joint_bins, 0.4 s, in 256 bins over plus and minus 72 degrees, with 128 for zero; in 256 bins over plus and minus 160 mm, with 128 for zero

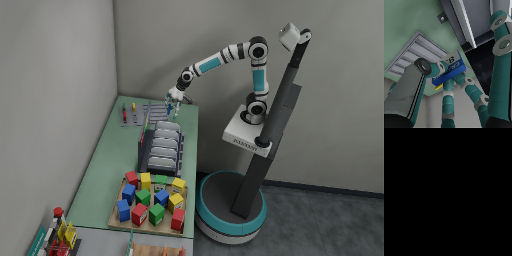R joints -20 8 120 8 32 -17, 538 198 186, 29 18 -94, 80 49 35, 11, tips 0 -14 147, 90 -29 145, 8 11 146, -7 11 146, -90 -29 145. Torso joints 683. Base. Camera -79 1442 1228, 26 -71 -65, -89 -44 13

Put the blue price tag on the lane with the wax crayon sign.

112 109 153 112 121 163 0 128 128 128 127 128 128 128 128 128 127 127 128 128 128 128 128 128 128 128
